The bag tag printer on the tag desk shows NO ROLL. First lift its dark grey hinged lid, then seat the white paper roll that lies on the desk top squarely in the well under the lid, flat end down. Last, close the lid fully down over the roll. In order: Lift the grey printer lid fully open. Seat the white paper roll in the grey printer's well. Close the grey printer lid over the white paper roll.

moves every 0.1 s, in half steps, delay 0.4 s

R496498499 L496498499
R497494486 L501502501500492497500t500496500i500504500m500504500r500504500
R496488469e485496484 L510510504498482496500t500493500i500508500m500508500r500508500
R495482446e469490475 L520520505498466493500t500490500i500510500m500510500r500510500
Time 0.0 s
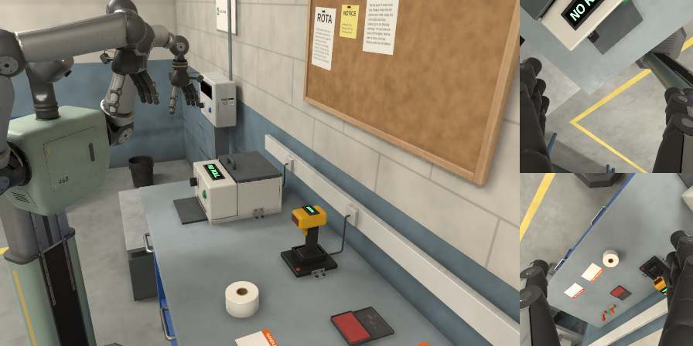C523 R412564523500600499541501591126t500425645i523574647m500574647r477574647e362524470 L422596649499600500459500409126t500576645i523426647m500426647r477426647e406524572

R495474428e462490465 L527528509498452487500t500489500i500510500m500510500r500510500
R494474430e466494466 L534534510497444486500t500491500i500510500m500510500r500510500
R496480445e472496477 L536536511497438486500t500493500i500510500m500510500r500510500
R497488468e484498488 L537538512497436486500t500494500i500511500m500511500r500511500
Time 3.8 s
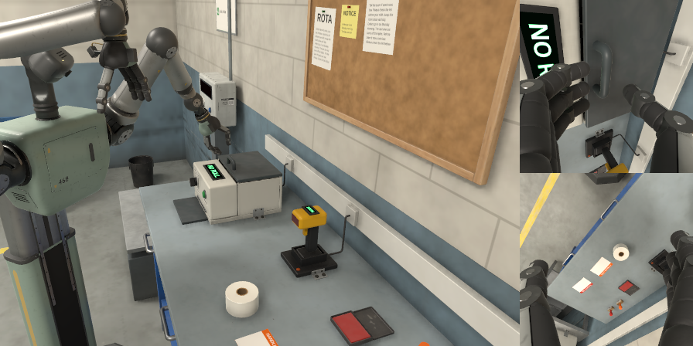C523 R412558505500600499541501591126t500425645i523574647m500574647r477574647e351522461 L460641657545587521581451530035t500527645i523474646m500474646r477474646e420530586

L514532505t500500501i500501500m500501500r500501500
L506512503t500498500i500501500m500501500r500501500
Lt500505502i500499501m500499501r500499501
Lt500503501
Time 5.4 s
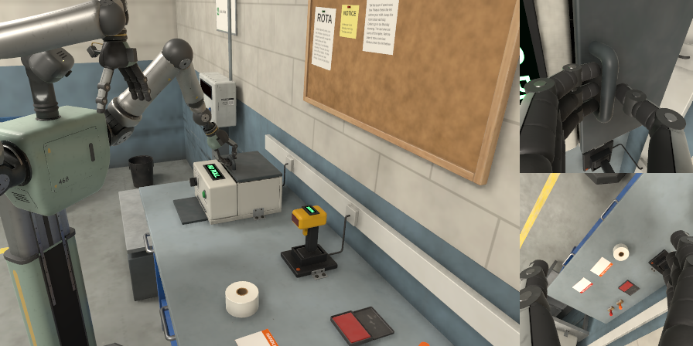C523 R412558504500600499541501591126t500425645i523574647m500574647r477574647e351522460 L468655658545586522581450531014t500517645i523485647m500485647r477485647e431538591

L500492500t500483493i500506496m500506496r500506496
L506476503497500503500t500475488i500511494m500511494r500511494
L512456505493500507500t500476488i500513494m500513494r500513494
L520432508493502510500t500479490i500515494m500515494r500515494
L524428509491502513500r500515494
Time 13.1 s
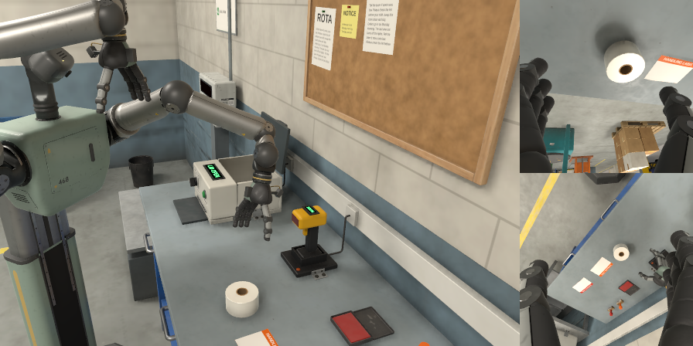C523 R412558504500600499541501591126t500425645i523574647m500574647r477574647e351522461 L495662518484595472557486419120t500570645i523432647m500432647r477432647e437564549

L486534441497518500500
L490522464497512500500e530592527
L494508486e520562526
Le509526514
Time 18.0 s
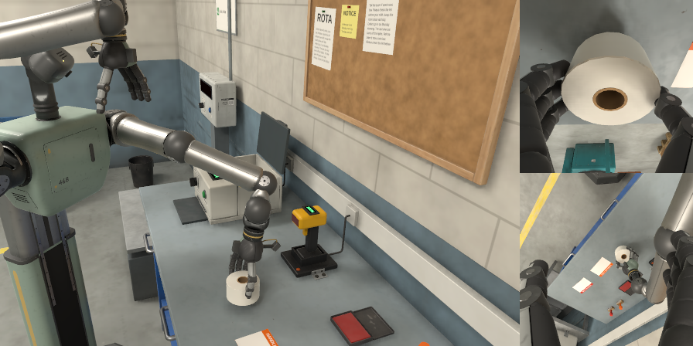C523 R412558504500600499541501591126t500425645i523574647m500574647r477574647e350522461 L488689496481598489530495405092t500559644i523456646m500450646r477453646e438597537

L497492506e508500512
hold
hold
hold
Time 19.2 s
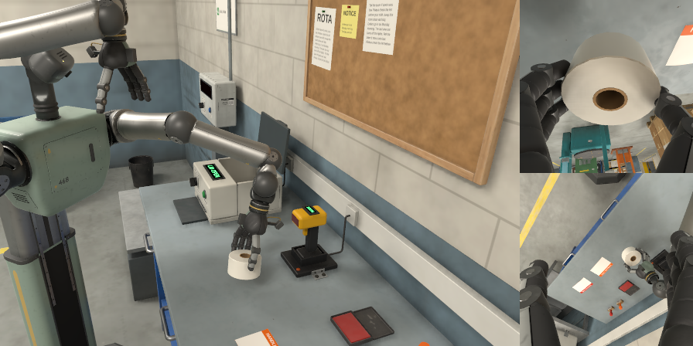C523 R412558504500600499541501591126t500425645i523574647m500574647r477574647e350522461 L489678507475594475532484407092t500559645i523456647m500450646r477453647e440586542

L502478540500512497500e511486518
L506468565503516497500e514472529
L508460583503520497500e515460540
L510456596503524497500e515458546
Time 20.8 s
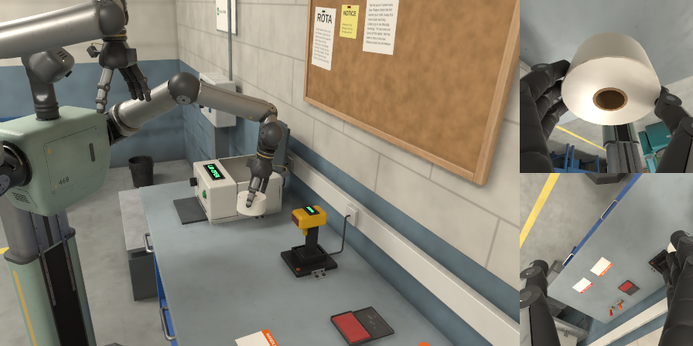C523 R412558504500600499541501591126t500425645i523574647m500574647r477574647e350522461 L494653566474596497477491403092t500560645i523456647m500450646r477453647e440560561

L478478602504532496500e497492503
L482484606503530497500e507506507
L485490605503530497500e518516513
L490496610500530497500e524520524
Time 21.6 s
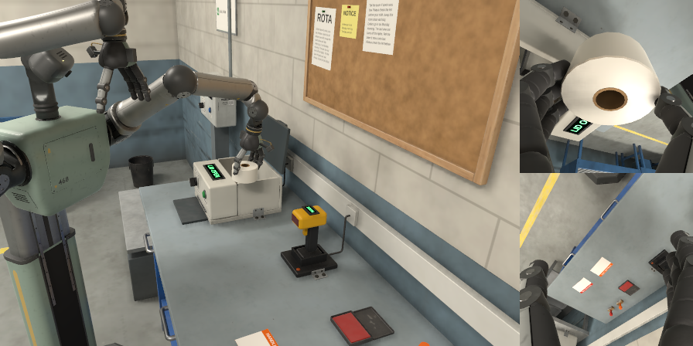C523 R412558504500600499541501591126t500425645i523574647m500574647r477574647e351522461 L487644611482598512436497423092t500560645i523456647m500450646r477454647e437555561

L494500605498530496500e524518560
L494502605501530496500e523520564
L492510601500528497500e520524567
L494534581500524497500e521534560
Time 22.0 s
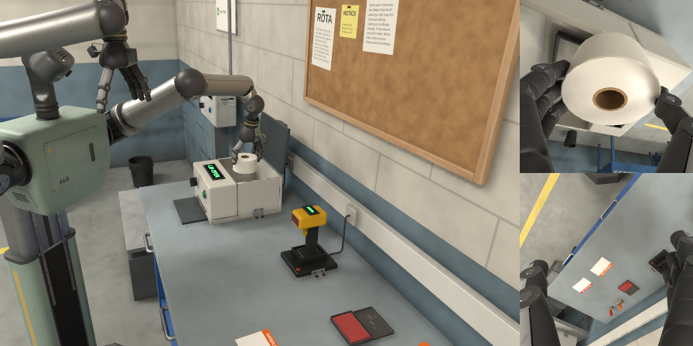C523 R412558505500600499541501591126t500425645i523574647m500574647r477574647e351522461 L486645635486598514421498439092t500559645i523456647m500450646r477453647e443559570

L496562561500518497500e523548543
L499582528501512499500e525562520
L499588501
L499588489
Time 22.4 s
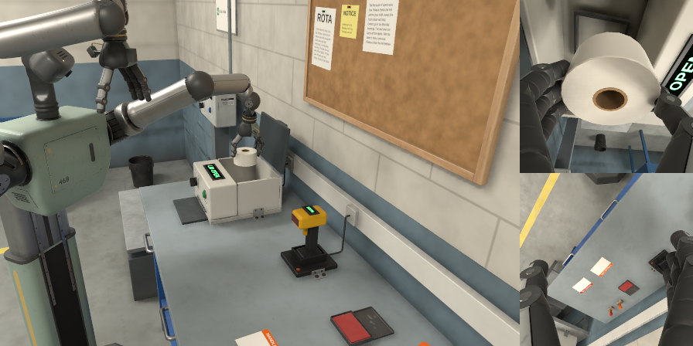C523 R412558505500600499541501591126t500425645i523574647m500574647r477574647e350522460 L486648658492598515410499457092t500559645i523456647m500450646r477453646e448563584

L499584489
L498564493
L497544494
L497520497
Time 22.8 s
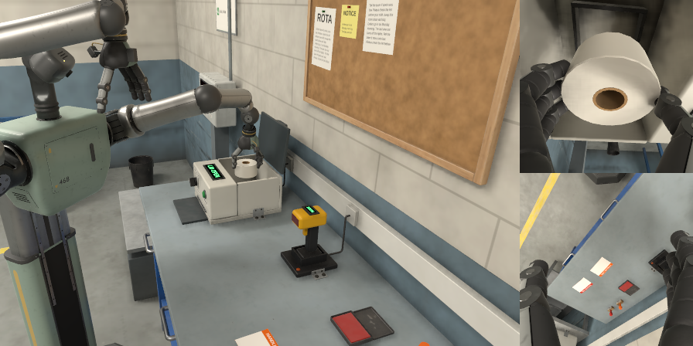C523 R412558505500600499541501591126t500425645i523574647m500574647r477574647e350522460 L486667663493599516407499464092t500559645i523456647m500450646r477453646e453575590

hold
hold
hold
hold
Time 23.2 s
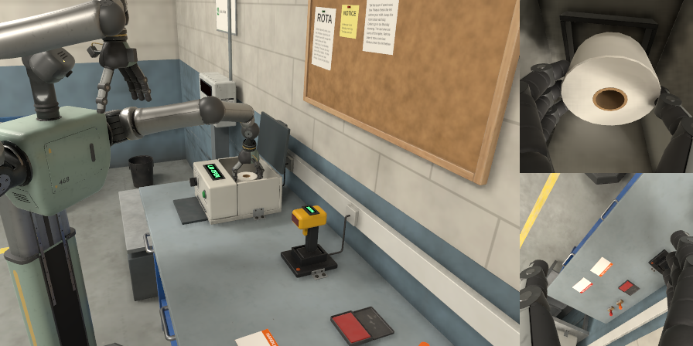C523 R412558505500600499541501591126t500425645i523574647m500574647r477574647e350522460 L487680662493599516407499464092t500559645i523456647m500450646r477453647e456585589

hold
L497494494
hold
hold
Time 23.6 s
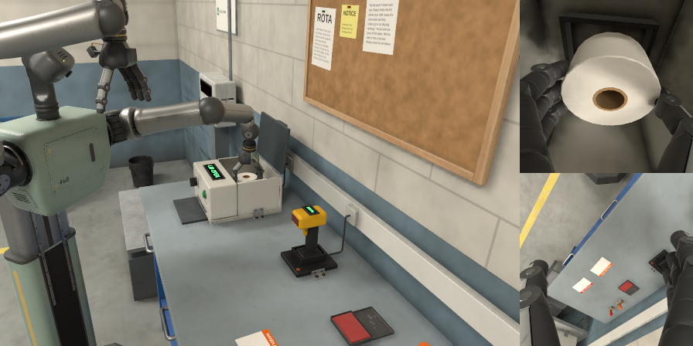C523 R412558504500600499541501591126t500425645i523574647m500574647r477574647e350522460 L486680662493599516407500464092t500559645i523456647m500450646r477453646e456585589

L497494497
hold
L499496499
L499506504
L499518513
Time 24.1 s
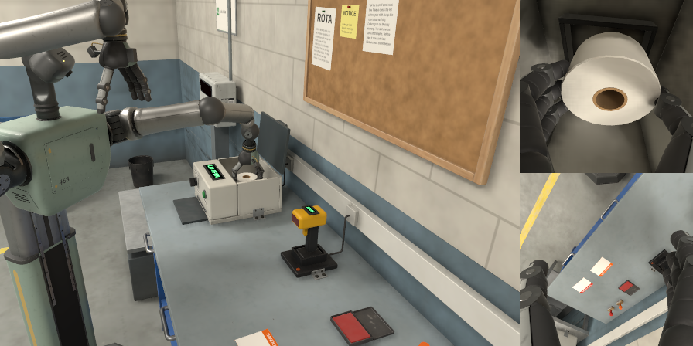C523 R412558504500600499541501591126t500425645i523574647m500574647r477574647e350522460 L487680661493599516407500464092t500559645i523456647m500450646r477453646e456585589

L499530513
L500536508
L497536503e503522511
L497530500e502516510
L496524499
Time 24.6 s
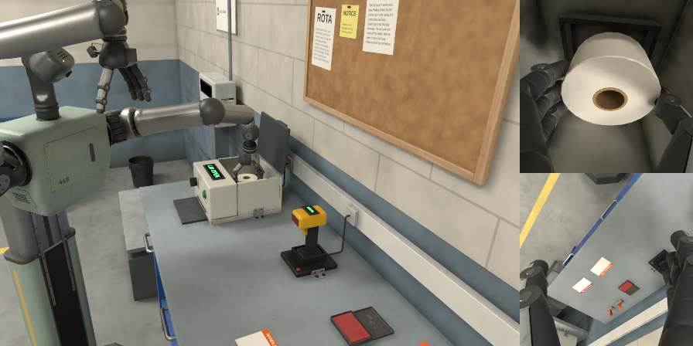C523 R412558504500600499541501591126t500425645i523574647m500574647r477574647e350522460 L487683663493598516407499464092t500559645i523456647m500450646r477453646e456587590

L497516497
L497508497
hold
hold
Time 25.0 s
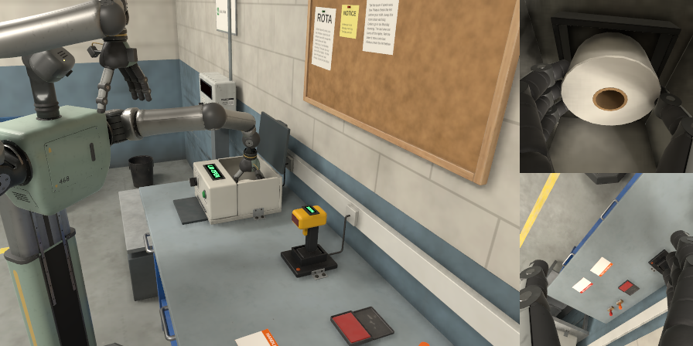C523 R412558505500600499541501591126t500425645i523574647m500574647r477574647e350522460 L487691664493599516407499464092t500559645i523456647m500450646r477453646e457591593

hold
Lt500471500i500513499m500516500r500517499
Lt500488501i500506500m500507500r500507500
L499496499t500501500i500499500m500499500r500500501
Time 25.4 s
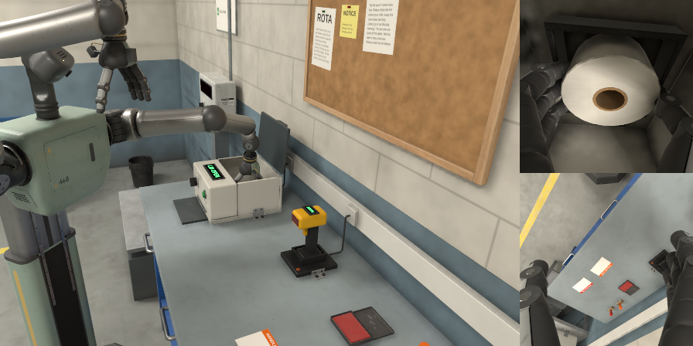C523 R412558504500600499541501591126t500425645i523574647m500574647r477574647e350522460 L487694664494598516407500464092t500559645i523456647m500450646r477453646e457593593

Lr500499500
L496494499i500499500m500499500
L496490499t500499500i500499500m500499500r500499500
L497474497t500501500i500498500m500498500r500498500
L497454497t500504500i500493500m500494500r500493500
L497428500t500505500i500487500m500492500r500489500
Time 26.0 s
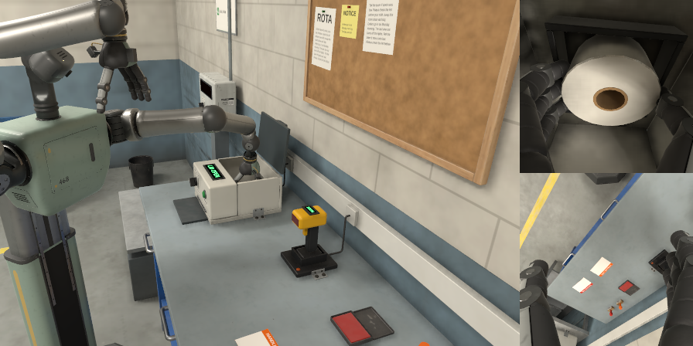C523 R412558505500600499541501591126t500425645i523574647m500574647r477574647e351522460 L487694664494598516407500464096t500562644i523454647m500448646r477452647e457593593

L497408500t500506500i500485500m500490500r500488500e491446495
L497394500t500503501r500491500e487436496
L497392497499500499500t500500501e484436497
L502392491498500496500t500498501m500499500e481436494
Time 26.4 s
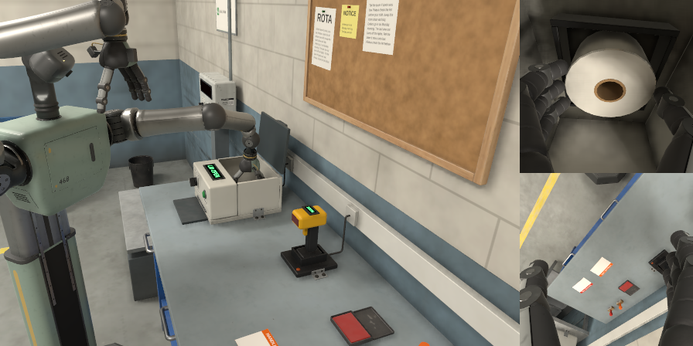C523 R412558505500600499541501591126t500425645i523574647m500574647r477574647e350522460 L487689664494598516407500464100t500563644i523451647m500446646r477449647e457590592

L509394484498500493500e480440490
L517396472498500487500t500499500e475438483
L522400464498502485500e472438477
L526402459498502482500
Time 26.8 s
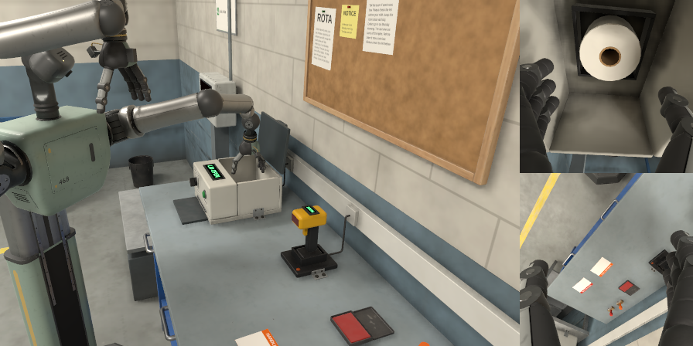C523 R412558504500600499541501591126t500425645i523574647m500574647r477574647e350522460 L487667664494599516407500465113t500568645i523437647m500436647r477437647e454577591

L528404458496502480500
L529404459496502480500e455430487
L529404459496502480500e451430491
L532404462496500480500e459446492
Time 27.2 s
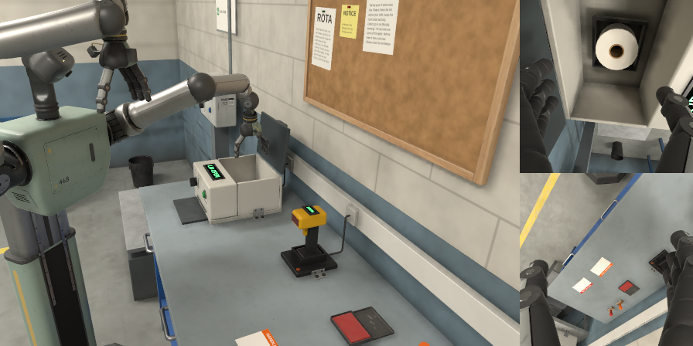C523 R412558505500600499541501591126t500425645i523574647m500574647r477574647e351522460 L491645658503599515407508465112t500566645i523437647m500436647r477437647e448563586

L540412468496500480500e470462503
L563446490498502487500e493486537
L581484515498502493500
L570528524
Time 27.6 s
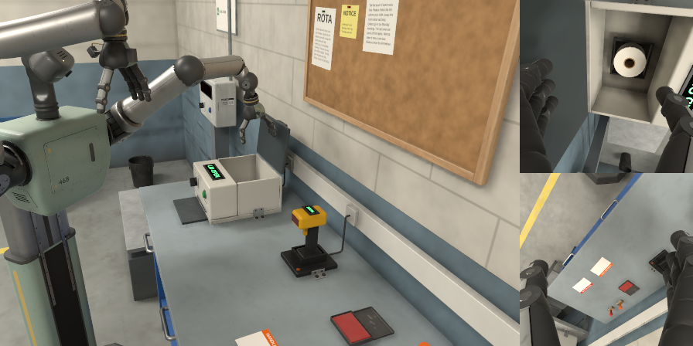C523 R412558504500600499541501591126t500425645i523574647m500574647r477574647e351522460 L498624650518598512408521466111t500565645i523437647m500436647r477437647e439549582

L542558519
L512558505i500499500
L491540495
L485516492
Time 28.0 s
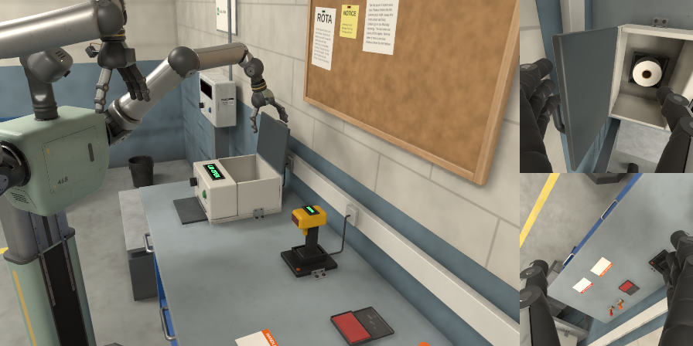C523 R411558504500600499541501591126t500425645i523574647m500574647r477574647e351522461 L512612647527596510411529466111t500565645i523437647m500436647r477437647e437545589

L490504496
hold
hold
L499500501
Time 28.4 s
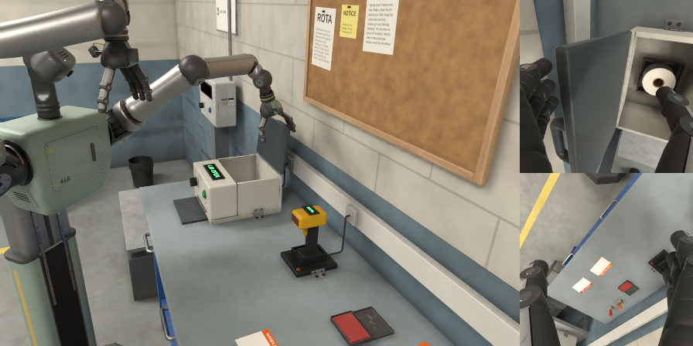C523 R412558505499600499541501591126t500425645i523574647m500574647r477574647e350522460 L518624649528596509411529466111t500565645i523436647m500436647r477437647e442551591

hold
L485494492
L465490485501498501500
L444488476504498504500
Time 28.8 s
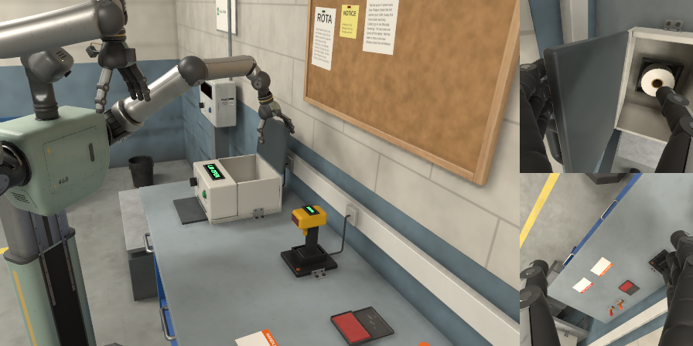C523 R411558504500600499541501591126t500425645i523574647m500574647r477574647e351522460 L517625649528596510411530466111t500566645i523436647m500436647r477437647e442552591

L421490468505498507500e480484433
L408496462505498510500
L403504461506498511500
L405516462505498513500
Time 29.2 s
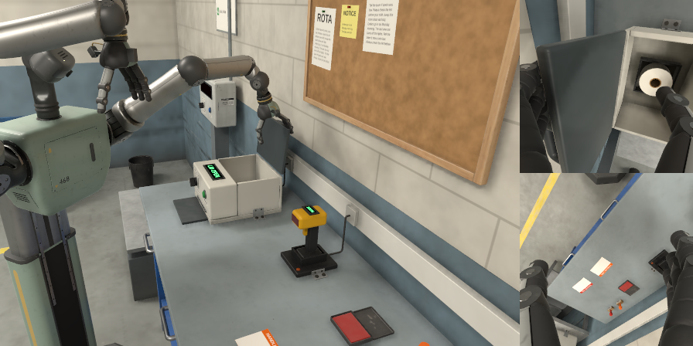C523 R412558505500600499541501591126t500425645i523574647m500574647r477574647e350522460 L514625648528596510411529466112t500566645i523436647m500436647r477436647e441551587

L409528463505498513500
L413540467502498515500e490520442
L416552467498498520500i500501500e497522459
L424560471494500524500e509526478
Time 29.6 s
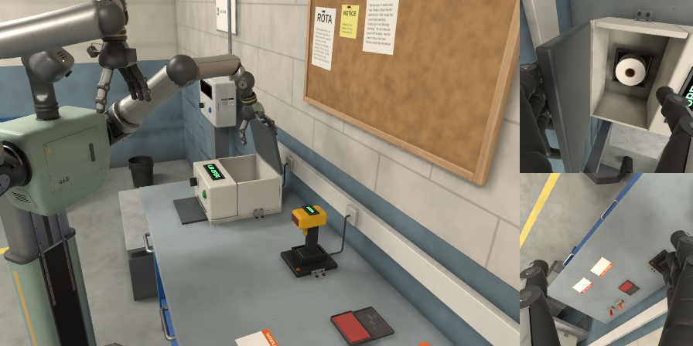C523 R412558504500600499541501591126t500425645i523574647m500574647r477574647e350522460 L496624641522597514410525465112t500566645i523436647m500436646r477436647e437549570

L432570473490500526500i500502500e518532492
L445576480490500526500e526536504
L461578486490500523500i500502500e530538511
L474568490492500517500e529536516
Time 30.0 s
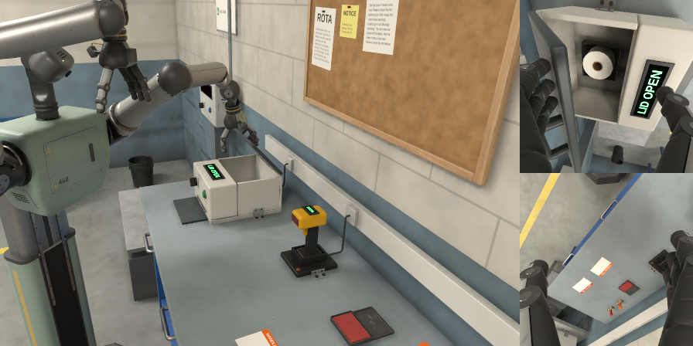C523 R412558504500600499541501591126t500425645i523574647m500574647r477574647e351522461 L477633633511598516408516464112t500565645i523435647m500436646r477436647e434553557

L484554494495500512500i500501500e523532513
L490538496498500509500i500499500e516524509
L493528499497500506500
L494524497
